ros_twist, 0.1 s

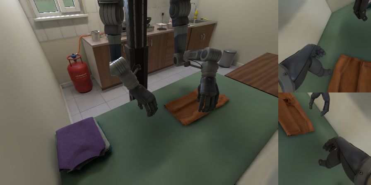R 438 -182 912, 3 2 -100, 80 60 4, 43, tips 15 18 125, 21 76 126, 4 76 125, -12 76 121, -27 78 109. L 528 64 923, 5 -3 -100, -81 59 -6, 59, tips 15 -10 125, 21 -84 126, 4 -84 126, -13 -84 122, -28 -86 109. Base. Camera 831 -383 1354, -73 30 -61, 40 92 -2

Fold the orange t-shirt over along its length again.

right_twist: {linear: {x: -0.046, y: 0.077, z: -0.010}, angular: {x: -0.01, y: 0.00, z: 0.69}}
right_gripper: {position: 0.043}
right_thumb: {thumb_x: 0.000, thumb_y: 0.000, thumb_z: 0.000}
right_index: {index_x: 0.000, index_y: 0.000, index_z: 0.000}
right_middle: {middle_x: 0.000, middle_y: 0.000, middle_z: 0.000}
right_ring: {ring_x: 0.000, ring_y: 0.000, ring_z: 0.000}
right_little: {little_x: 0.000, little_y: 0.000, little_z: 0.000}
left_twist: {linear: {x: 0.002, y: -0.026, z: -0.011}, angular: {x: -0.05, y: 0.07, z: -0.43}}
left_gripper: {position: 0.055}
left_thumb: {thumb_x: 0.000, thumb_y: 0.028, thumb_z: 0.000}
left_index: {index_x: 0.000, index_y: 0.009, index_z: 0.000}
left_middle: {middle_x: 0.000, middle_y: 0.027, middle_z: 0.000}
left_ring: {ring_x: 0.000, ring_y: 0.000, ring_z: 0.000}
left_little: {little_x: -0.001, little_y: 0.009, little_z: -0.002}
cmd_vel: {linear: {x: 0.000, y: 0.000}, angular: {z: 0.00}}
